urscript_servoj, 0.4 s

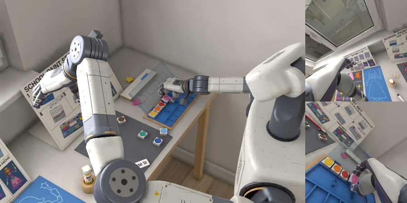R joints -30 52 15 96 14 -27 42, 444 -593 31, 28 -20 -94, 89 -31 33, 25, tips 15 27 124, 24 67 125, 6 67 125, -10 43 55, -22 42 51. L joints 109 9 -73 70 69 -97 57, 625 -10 518, 0 0 -100, -100 0 0, 96, tips 15 12 123, 21 -106 124, 4 -106 125, -13 -107 122, -28 -104 102. Torso joints 659. Base. Camera 204 746 1310, 16 -70 -69, -98 -21 -1
servoj([-0.5164, 0.9047, 0.2642, 1.6822, 0.2503, -0.4717, 0.7274]) # right
rq_move(190) # right
set_thumb([0.015, 0.027, 0.124]) # right
set_index([0.024, 0.067, 0.125]) # right
set_middle([0.006, 0.067, 0.125]) # right
set_ring([-0.010, 0.043, 0.055]) # right
set_little([-0.022, 0.042, 0.051]) # right
servoj([1.9101, 0.1630, -1.2716, 1.2220, 1.1997, -1.6907, 0.9919]) # left
rq_move(0) # left
set_thumb([0.015, 0.012, 0.123]) # left
set_index([0.021, -0.106, 0.124]) # left
set_middle([0.004, -0.106, 0.125]) # left
set_ring([-0.013, -0.107, 0.122]) # left
set_little([-0.028, -0.104, 0.102]) # left
set_torso([0.659])
set_base([0.000, 0.000, 0.0000])

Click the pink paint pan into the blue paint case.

servoj([-0.5056, 0.8939, 0.2502, 1.6671, 0.2415, -0.4595, 0.7211]) # right
rq_move(229) # right
set_thumb([0.017, 0.047, 0.118]) # right
set_index([0.023, 0.056, 0.122]) # right
set_middle([0.006, 0.057, 0.121]) # right
set_ring([-0.010, 0.044, 0.055]) # right
set_little([-0.021, 0.041, 0.051]) # right
set_base([0.000, 0.000, -0.0002])
